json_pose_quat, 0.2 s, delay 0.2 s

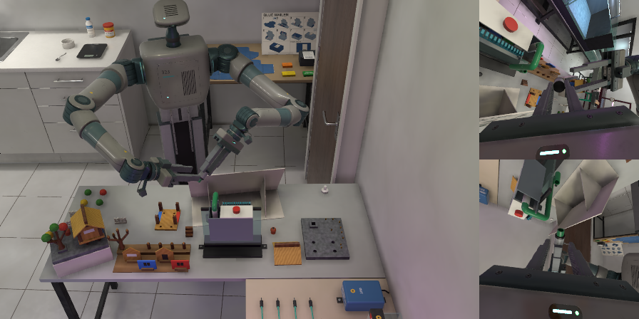R 673 -48 392, -29 82 -50, -95 -32 2, 48. L 653 8 378, 26 -72 -64, 22 -60 77, 28. Base. Camera 1949 -186 1491, -75 19 -63, 26 96 -2
{"right": {"position": [0.673, -0.048, 0.392], "rotation": [0.284, -0.701, 0.508, 0.412], "gripper": 0.048}, "left": {"position": [0.653, 0.008, 0.378], "rotation": [0.418, 0.891, 0.160, 0.072], "gripper": 0.028}, "base": [0.000, 0.000, 0.000]}

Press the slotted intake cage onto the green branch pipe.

{"right": {"position": [0.668, -0.036, 0.385], "rotation": [0.286, -0.702, 0.507, 0.410]}, "left": {"position": [0.654, 0.008, 0.378], "rotation": [0.419, 0.891, 0.160, 0.073], "gripper": 0.000}}
